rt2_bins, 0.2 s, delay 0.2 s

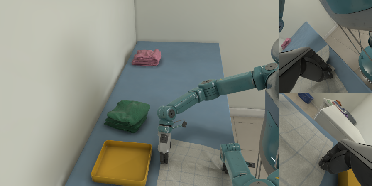R 586 -59 16, 0 0 -100, 26 96 0, 0, tips 14 47 123, 22 48 125, 5 47 126. L 317 4 16, 0 0 -100, 21 98 0, 0, tips 15 -38 125, 21 -49 125, 4 -49 126. Base. Camera 659 904 966, 3 -86 -52, -100 -1 -4

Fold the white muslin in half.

0 128 128 130 128 128 128 255 128 128 128 128 128 128 128 128 128 128 128 130 128 128 128 255 128 128 128 128 128 128 128 128 128 128 128 128
